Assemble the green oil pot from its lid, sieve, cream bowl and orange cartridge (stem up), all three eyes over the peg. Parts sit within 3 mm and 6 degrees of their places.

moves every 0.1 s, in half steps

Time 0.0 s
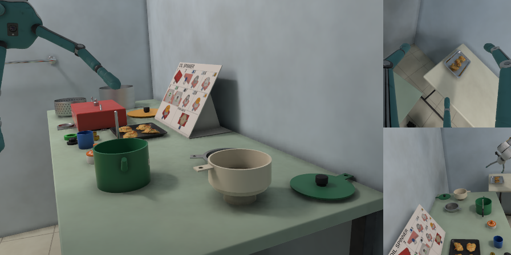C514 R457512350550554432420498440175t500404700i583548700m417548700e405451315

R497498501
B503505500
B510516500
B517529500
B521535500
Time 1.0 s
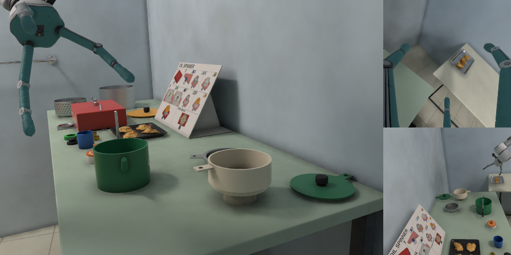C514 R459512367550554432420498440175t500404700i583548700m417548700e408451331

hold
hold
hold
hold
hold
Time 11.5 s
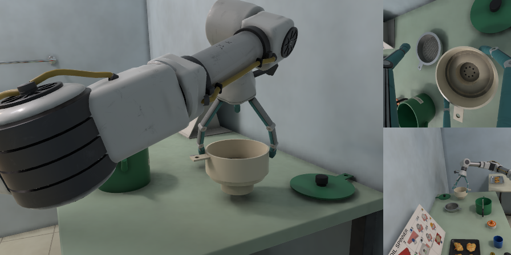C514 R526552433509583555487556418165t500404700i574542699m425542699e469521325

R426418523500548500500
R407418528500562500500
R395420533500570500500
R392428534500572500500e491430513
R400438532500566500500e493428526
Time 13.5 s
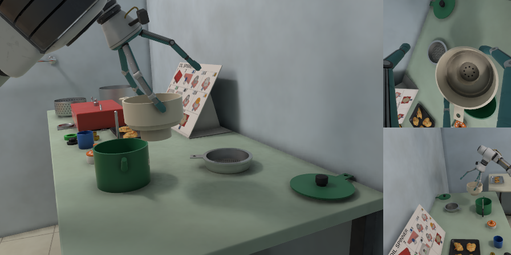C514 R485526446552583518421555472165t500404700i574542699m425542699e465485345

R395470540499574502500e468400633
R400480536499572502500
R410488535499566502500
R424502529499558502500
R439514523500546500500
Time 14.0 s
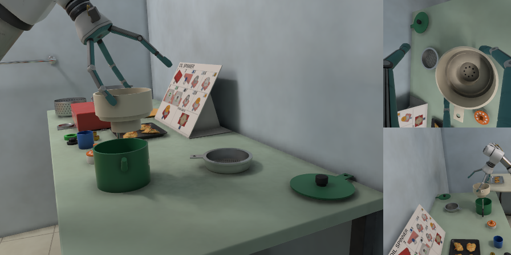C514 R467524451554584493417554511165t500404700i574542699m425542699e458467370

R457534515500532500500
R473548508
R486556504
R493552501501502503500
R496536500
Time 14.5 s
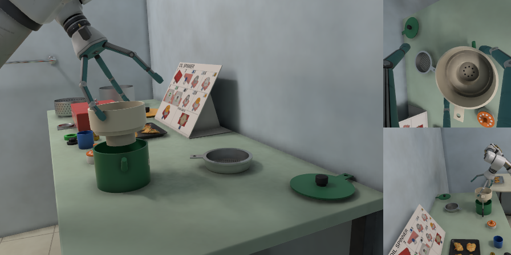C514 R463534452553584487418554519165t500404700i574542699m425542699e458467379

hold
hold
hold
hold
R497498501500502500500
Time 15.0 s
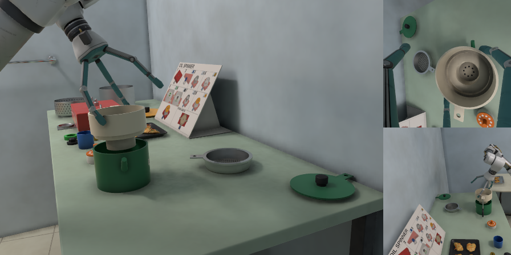C514 R463536452552584487418554520165t500404700i574542699m425542699e459468379

R497502501
R497506501
R497510501
R497510501
R497510501
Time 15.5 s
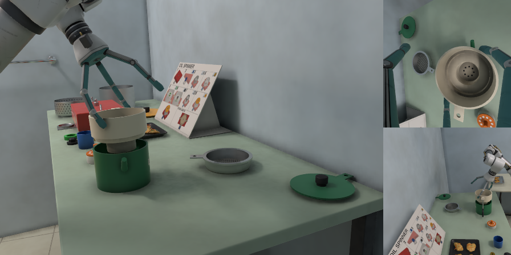C514 R463538452552584487418554520165t500404700i574542699m425542699e459469380

R496510500
R496510500
R496512500
R497512501
R496512503
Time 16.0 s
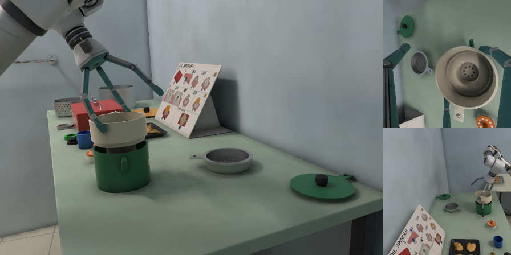C514 R463540451552584487418554520165t500404700i574542699m425542699e460470380

R496510503
R496510503
R497510501e504504497
R497510501
R497510501
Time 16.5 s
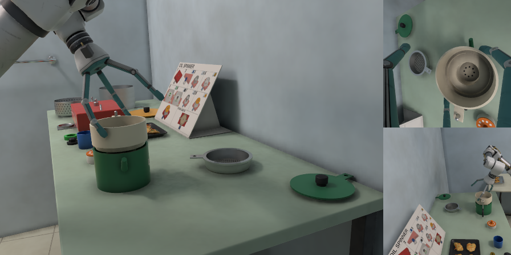C514 R463543452552584487418554520165t500404700i574542699m425542699e461470381

R497510501
R497512501
R497512501502500501500
R497510501
R497508501
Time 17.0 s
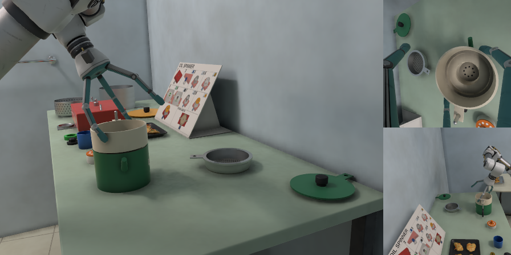C514 R463546452552584487418554521165t500404700i574542699m425542699e461471381

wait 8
Ri496499501m504499501
Ri500501500m500501500
R497496501i501501500m499501500
R497492501i501501500m499501500
R497478501i502501500m498501500
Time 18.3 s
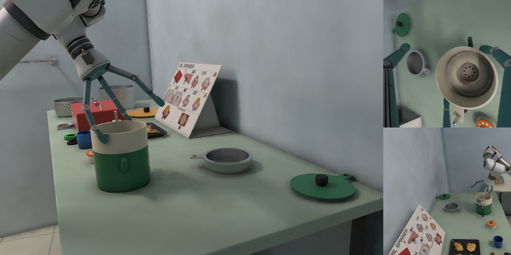C514 R463546451552585488418553521167t500404700i575542698m424542698e462472381

R497462501i502501500m498501500
R497444501i507504500m494504500
R497432501i507505501m493505501
R497432501m496504501
R496442503
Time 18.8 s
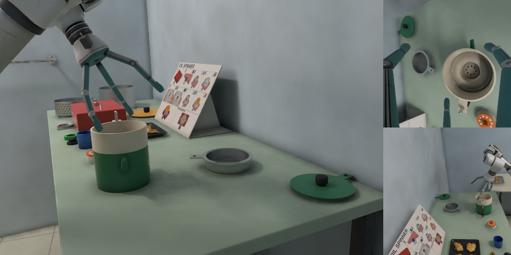C514 R463536451552585488418553521175t500404700i584548699m415548699e459469379

R497462501
R497478501
hold
R497496501
hold
hold
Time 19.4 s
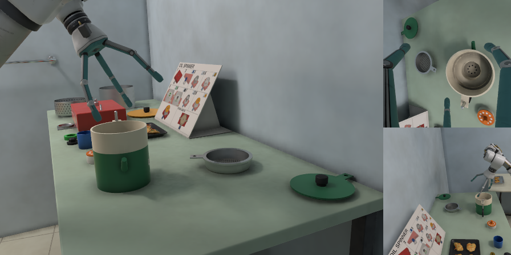C514 R463532451552585488418553521175t500404700i584548699m416548699e458467378

R487490511509496505500t500505500i494498500m505497500
R478482522520490513500t500511500i490495500m510494500
R464478537536480522500t500512500i490494500m510494500e520524447
R451482551547472526500t500511500i490494500m510494500
R435492567554466526500t500511500i490494500m510494500
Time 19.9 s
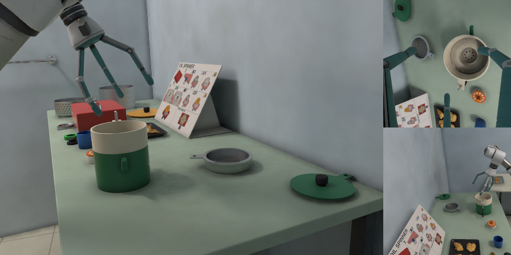C514 R457530459542590509410540520147t500420700i569540700m431540700e460470372

R422502583555462524500t500511500i490494500m510494500
R415514597541464521500t500511500i490494500m510494500
R410524605524466518500t500511500i490494500m510494500
R408540613497470519500t500511500i490494500m510494500e511514611
R411554615475472520500t500511500i490494500m510494500
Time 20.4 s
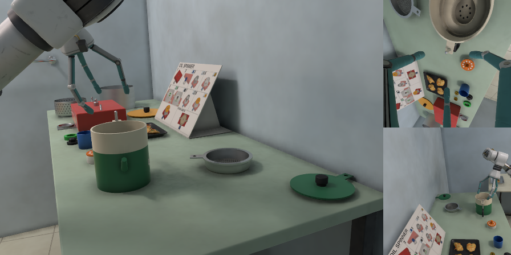C514 R439534480523591534403523504108t500439700i552530700m447530700e466476376

R418574610456474526500t500511500i490494500m510494500
R429592603448478528500t500511500i489494500m511494500
R443610583451482527500t500512500i489494500m511494500
R456620563459486525500t500512500i489494500m511494500
R471610536472490517500t500512500i489494500m511494500
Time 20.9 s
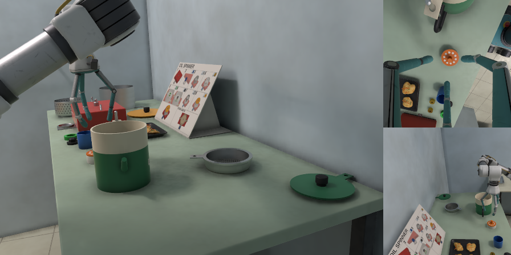C514 R426555496503600504401504487068t500459700i535520700m465520700e463485411

R484592521485494510500t500512500i489494500m511494500
R492558507t500513500i489494500m511494500
Rt500502500i499499500m501499500
R497510501t500509498i489494497m511494497
Rt500504500i498499500m502499500
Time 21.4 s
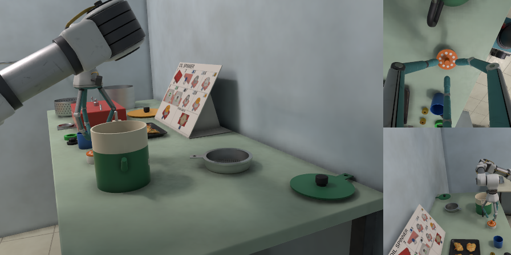C514 R424565497500600500401500485036t500475699i521512698m479512698e464492418

Rt500505500i497498500m503498500
Rt500506499i493496499m507496499
R498506499t500501500i499499500m501499500
R499522497t500505499i494496499m506496499
R499538497498502499500t500497501i504502501m497502501
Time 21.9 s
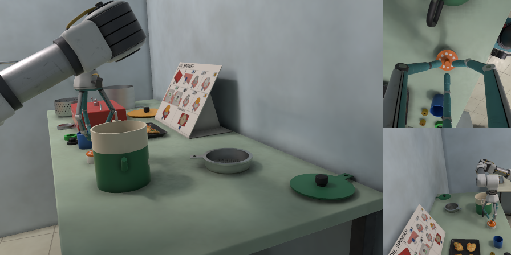C514 R425567497500600500401500485025t500481699i516509698m484509698e465492418

R498548499i503502501m497502501
R497542501
R497526501500500500500
hold
hold
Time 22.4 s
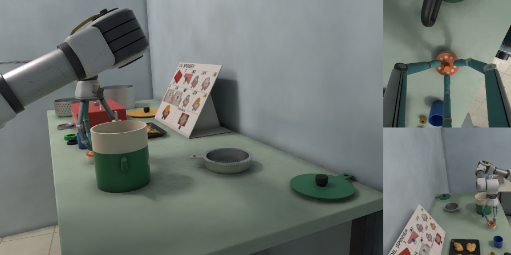C514 R425573497500600500401500485033t500477700i520511699m480512699e466496418

hold
Rt500503500i498499500m502499500
Rt500508500i493496500m507496500
Rt500512500i490494500m510494500
Rt500506500i495497500m506497500
Rt500505498i494497498m506497498
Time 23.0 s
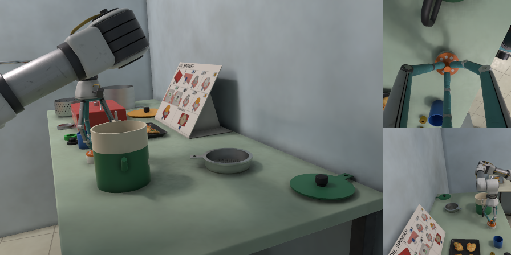C514 R425573497500600500401500485014t500487700i512507699m488507700e466496418

Rt500508497i490494496m510494496
R497494501t500512496i485491494m515491494
R497472501
R498444499
R502408496500502500500
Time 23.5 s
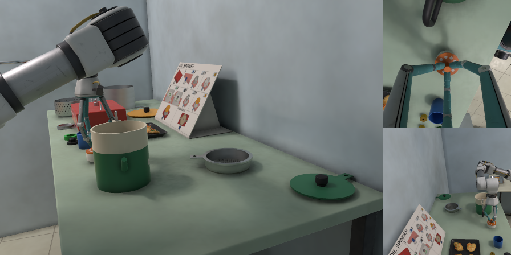C514 R425570497500600500401500485011t500489699i510506699m489506699e466494418

R506382489500506500500i486493494
R511364481500510500500
R517358473500514500500
R524360461500520500500e484440450
R533364449498526499500
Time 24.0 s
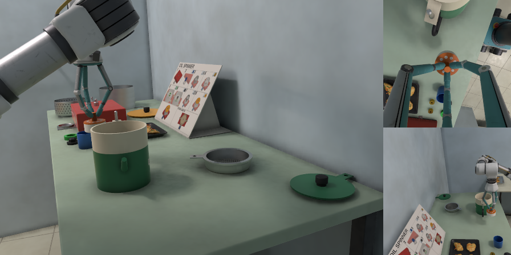C514 R428545493500600500400500492011t500489699i510506699m489506699e463483411

R542372436498532499500
R549382424498538499500
R556398415500542500500
R563414407500546500500
R566436402500550500500
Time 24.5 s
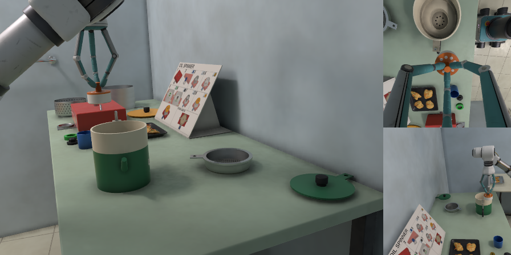C514 R438522478500600500402500518011t500489699i510506699m489506699e462474395

R568460398498552499500
R568492398497552501500
R565526403497548501500
R552566422498540499500e527536405
R538600443498530499500e529544427
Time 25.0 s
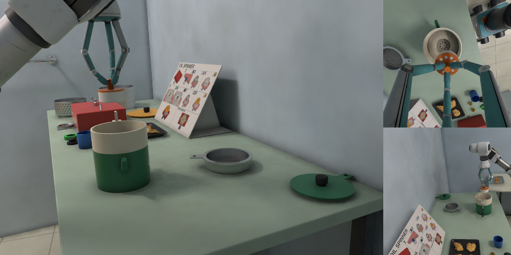C514 R452522458499600500414499550011t500489699i510506698m489506699e465476374

R519622469
R506628485
R499614497
R496588500
R495554502
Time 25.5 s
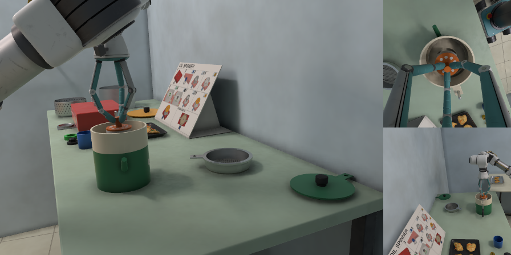C514 R455545454500600500418500557011t500489699i510506698m489506699e471485368

hold
R497508501
hold
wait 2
R497500501
R499502502502502501500
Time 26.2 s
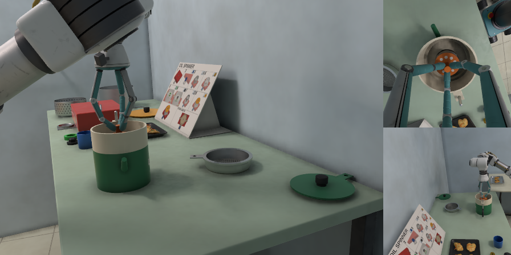C514 R455549454500600500418500557011t500489699i510506698m489506699e472487367

R500506500
R500510500
R497512501
R496512503
R497512501
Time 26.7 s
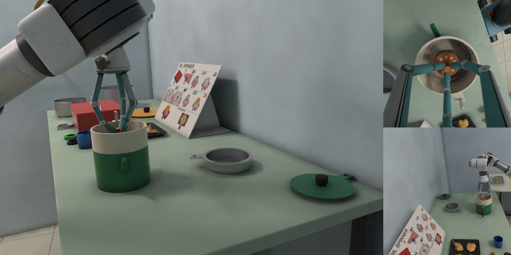C514 R455551454499600501418499557011t500489699i510506698m489506699e472488367

R497512501
R497512501
R497512501
R497512501
R497512501
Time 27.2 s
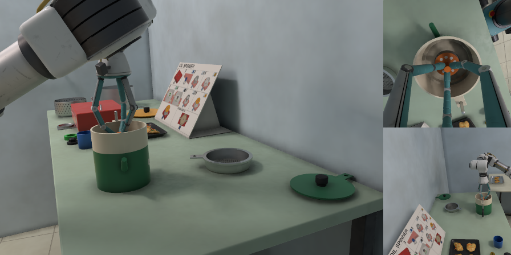C514 R455554454499600501418499557011t500489699i510506698m489506699e473489367

R497512501
R497512501t500509497i487492495m514491494
R497512501
R497512501
R497514501
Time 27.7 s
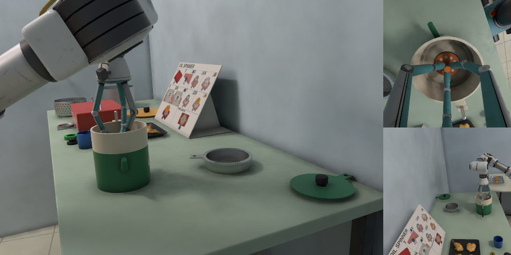C514 R455557454499600501418499557011t500489699i510506699m489506699e474490367

R497512501
R497508501
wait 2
Rt500507498i490494496m511493496
R497498501t500502499i497498499m504498499
R497496501t500499500i501500500m499500500
R497492501t500499500i501501500m499501500
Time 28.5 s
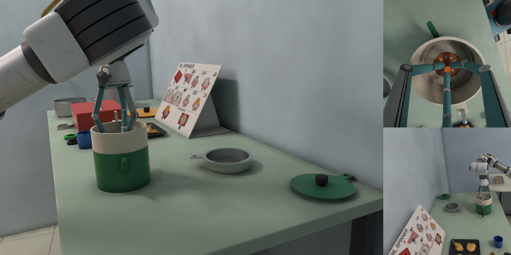C514 R455559454499600501418499557014t500487699i512506699m488507699e474491367

R497476501t500499500i501501500m499501500e493488496
R497456501t500498500i502501500m498501500
R497432501t500497500i503502500m497501500
R497420501t500496500m497501500
R497422501i502502500m498501500
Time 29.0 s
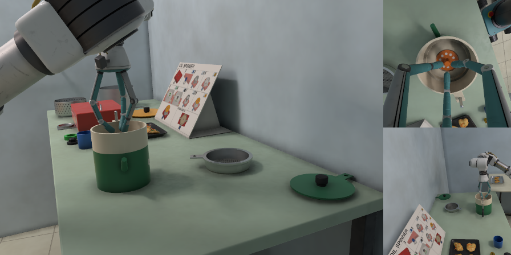C514 R455548454499600501418499557022t500483699i515509699m485508699e472487366

R497432501t500498500i502501500m499501500
R496456503
R496476503m499501500
hold
Rt500499500
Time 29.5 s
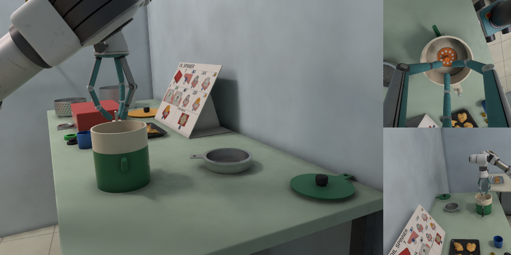C514 R455541454499600501418499557025t500481699i517509699m483510699e470484367

hold
hold
R502474501502498496500t500493500i506504500m494503500
R505450503506496494500t500488500i511506500m490506500
R519426506512492486500t500484500i514508500m486508500
R536422509522488476500t500484500i515508500m485509500
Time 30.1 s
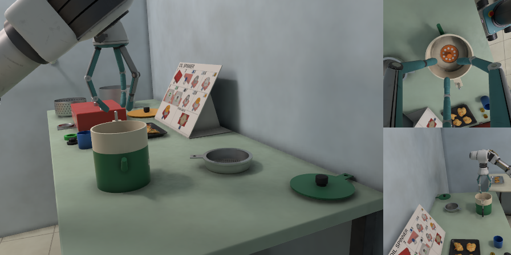C514 R457534454503600505416500555056t500465699i530517699m470517699e469482366

R559440514531482465500t500484500i515509500m485509500
R575464517537476454500t500484500i515509500m485509500
R591496521536472447500t500484500i515509500m486508500e499524424
R602518527532468442500t500484500i514508500m486508500
R609540530521468445500t500484500i514508500m485508500
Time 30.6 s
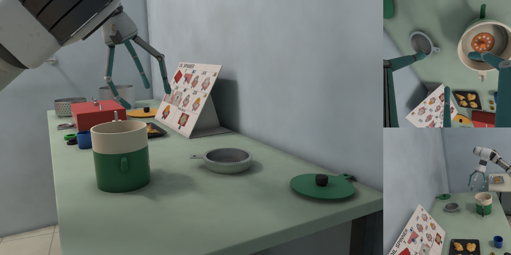C514 R476530460531590530411517541111t500437699i554531699m446531700e467483354

R614554533510468453500t500484500i514508500m485509500
R619566536496470466500t500483500i515509500m485509500
R618572538486470481500t500484500i515509500m486508500
R617578540472470496500e535544552
R616582542464470512500
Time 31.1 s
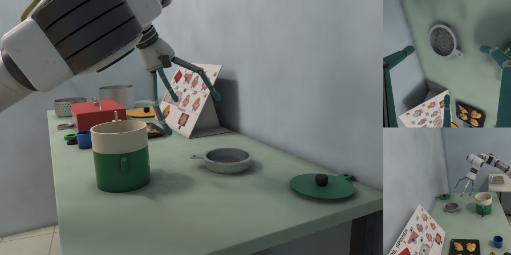C514 R500543467539586532408534520161t500413699i576544699m425543700e473493355

R616586542457472524500
R613586540454472534500
R603588537455474539500
R591588534459476541500
R570582527468480537500
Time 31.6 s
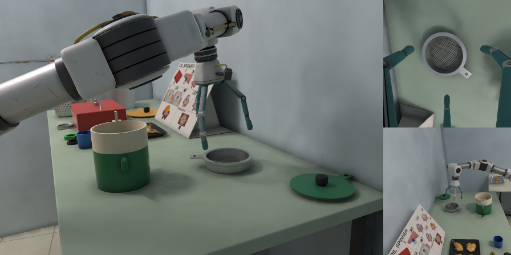C514 R520562473510599508401511494162t500413699i576544699m424543700e479502382

R550572521477484529500
R528550511486490517500
hold
hold
R498500499
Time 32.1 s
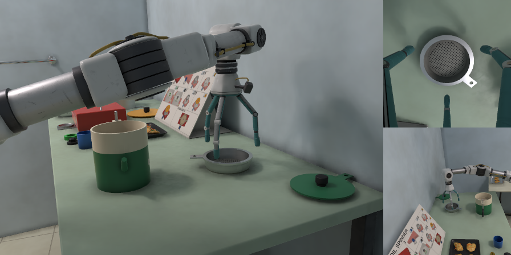C514 R525570475499600500401499488162t500413699i576544699m424543700e479509398

hold
hold
R497512501
R497526501501502498500
R497540501
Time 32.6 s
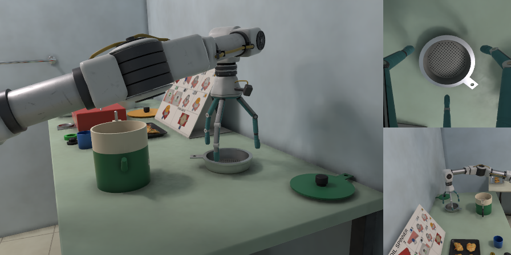C514 R525573475500600500401500488162t500413699i576544699m424543700e479510398

R498542499
R498530499
hold
hold
hold
hold
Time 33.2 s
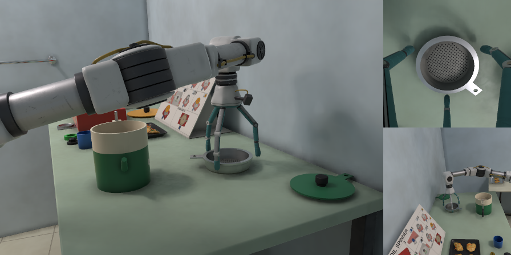C514 R525578475500600500401500489162t500413699i576544699m424543700e480513397

Rt500506500i495497500m504498500
Rt500512500i490494500m509495500
Rt500513500i490494500m510495500
Rt500506500i491495500m510495500
Rt500501500i496497500m504498500
Rt500505501i496497501m503498501
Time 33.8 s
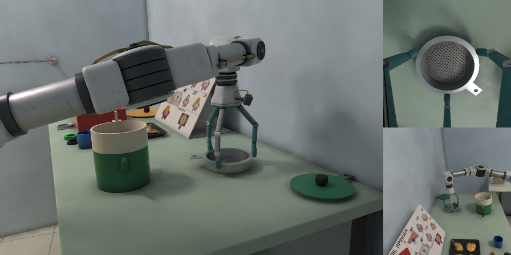C514 R525578475500600500401500489138t500425699i566537699m434538699e480513397

Rt500511501i490495502m509495502
Rt500515501i484492502m515491502
R496484500t500513501i484491502m516490502
R496458500i484490502
R486424497500506500500t500511501
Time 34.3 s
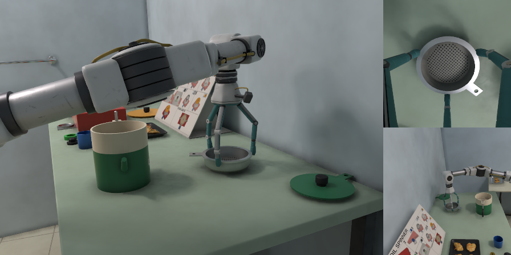C514 R525575475500600500401500489135t500428699i564538700m435538700e480512397

R470392492500514500500
R448376487498524499500
R428370481498534499500
R411376476500542500500e484432464
R397384471499548502500e481434455
